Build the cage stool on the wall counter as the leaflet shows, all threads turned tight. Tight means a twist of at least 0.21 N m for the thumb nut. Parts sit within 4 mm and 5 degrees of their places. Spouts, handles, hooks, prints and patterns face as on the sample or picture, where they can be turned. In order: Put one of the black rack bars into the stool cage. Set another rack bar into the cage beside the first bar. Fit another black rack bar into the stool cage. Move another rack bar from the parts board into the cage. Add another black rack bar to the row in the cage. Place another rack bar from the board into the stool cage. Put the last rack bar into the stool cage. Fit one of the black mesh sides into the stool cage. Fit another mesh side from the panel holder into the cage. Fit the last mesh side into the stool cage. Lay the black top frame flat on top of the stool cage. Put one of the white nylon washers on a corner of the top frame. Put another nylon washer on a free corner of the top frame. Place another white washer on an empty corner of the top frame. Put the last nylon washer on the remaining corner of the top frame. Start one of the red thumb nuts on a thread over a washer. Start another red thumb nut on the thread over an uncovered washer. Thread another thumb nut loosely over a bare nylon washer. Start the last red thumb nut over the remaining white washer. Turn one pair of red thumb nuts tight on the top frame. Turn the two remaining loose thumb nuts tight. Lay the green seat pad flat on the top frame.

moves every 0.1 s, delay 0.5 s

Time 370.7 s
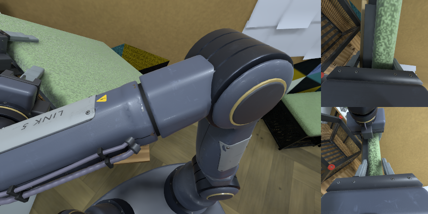C554 R430557314470525592550422538044e521530285 L406563347520553583550422538076e419533226

R469515486511487493500 L457513470511486493500
R467516485511488493500 L457515470510487493500
R466518486511489493500 L458518472511488492500
R465520488512489492500 L458522474511489491500
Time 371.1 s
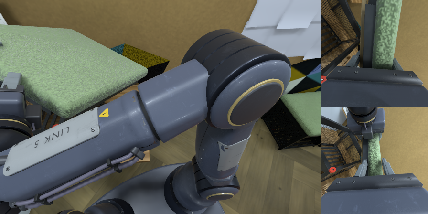C554 R420559310451514586535413534044e520530285 L390562338505538592535413534076e429531218

R466524492512490492500 L459527479512490491500
R467529497513491493500 L462531485512491492500
R469534502513492494500 L465535492513492493500
R472537506514493495500 L468537498513493494500
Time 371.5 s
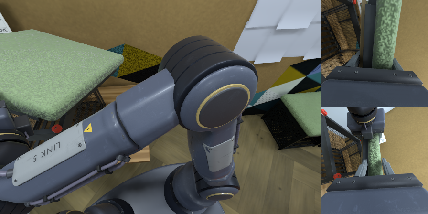C554 R406567304435509576520406528044e514532285 L371570326487525596521406528076e433531217

R477536510513494497500 L475534503513495496500
R483533511512496499500 L481530506512496498500
R490524509510497500500 L488521506510498499500
R494516506509499500500 L493513505508499499500
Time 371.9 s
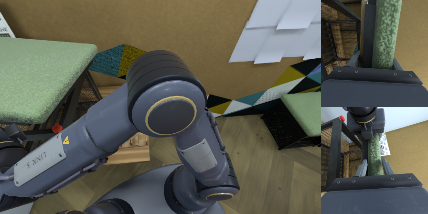C554 R390579302424506565505401516044e502537285 L352584318473513595506401515076e424532223

R498506503506499501500 L498503503507501500500
R502501500505500501500 L501498501
R503497499
hold
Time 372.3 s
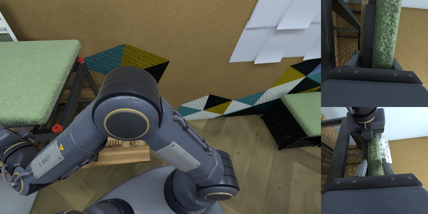C554 R380596306419501558500400502044e490545287 L341600319464501593501400502076e406538234

R502497500 L502495500504501500500
R503497501501500500500 L503497501502501499500
R504497502498500500500 L504499501499501499500
R504500502498499500500 L504501501498501499500
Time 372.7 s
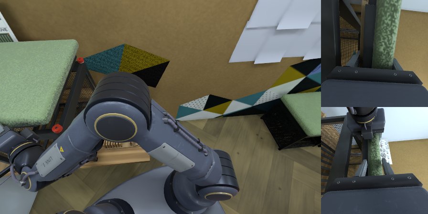C554 R379599308418500557500400499044e485549288 L340603320463499593501400499076e400541238

R503503502499499500500 L503504501500501499500
R502508502 L502507501
R502509500 L502508500504501500500
R502506500 L502503499
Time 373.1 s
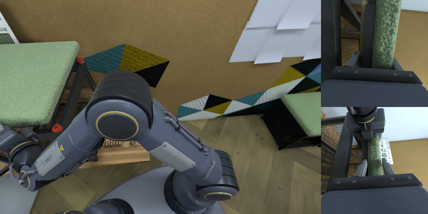C554 R379599308418503557499400503044e486548288 L340604320463503593500400503076e401541237

hold
hold
L502498499502501500510
hold
